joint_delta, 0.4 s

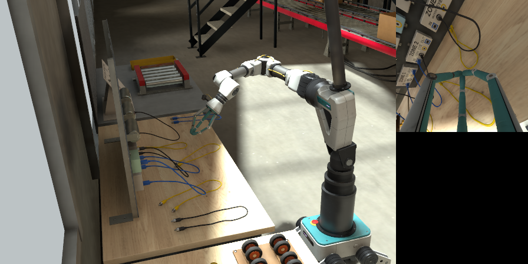R joints 116 83 -102 119 -113 50 36, 644 -323 78, 74 11 -67, -66 -10 -75, 0, tips 0 -4 200, 6 3 200, -4 4 200. Torso joints 210. Base. Camera 1006 1560 986, -18 -88 -43, -97 23 -7

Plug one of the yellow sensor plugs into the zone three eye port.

R494462464458484459509501t500505498i495497498m507495497 B500500500
